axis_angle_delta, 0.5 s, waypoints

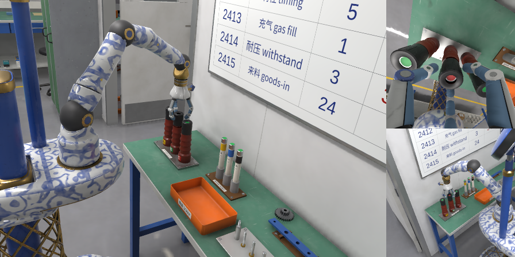R 543 164 208, 0 0 -100, -12 -99 1, 55, tips 0 -36 146, 31 17 146, -31 17 146. Base. Camera -131 -1100 835, 46 77 -43, 87 -48 8

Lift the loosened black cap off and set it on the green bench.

position: 0.0 0.0 0.0; rotation: 0.00 0.00 -1.00 60.0; gripper: 4.7; thumb: 0.0 0.4 0.0; index: -0.4 -0.2 0.0; middle: 0.4 -0.2 0.0
base: 0.0 0.0 0.0
